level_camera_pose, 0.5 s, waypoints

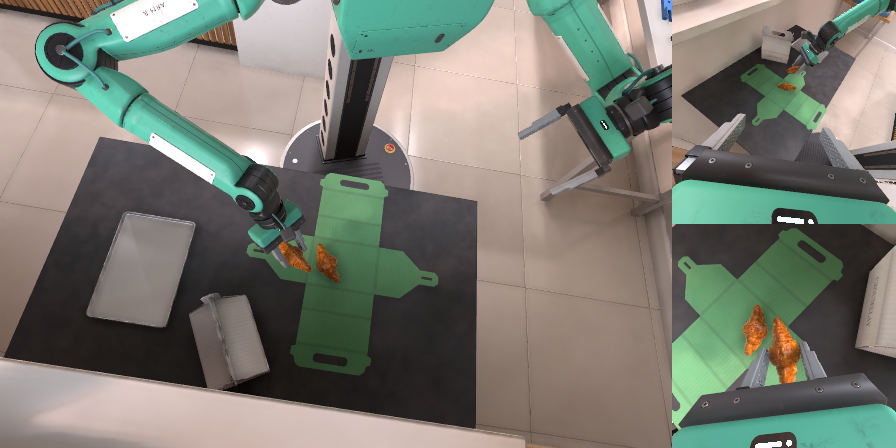R -17 876 272, 35 87 -36, -71 0 -71, 45. L 433 599 377, -72 65 -25, -35 -3 93, 110. Base. Camera 961, 9 93 37, 100 -9 0
R496719318535587464429500429045 L608650344428565475465497593110 B500500500

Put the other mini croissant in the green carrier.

R532721318526587458415500447044 L608650344428564475465497593110
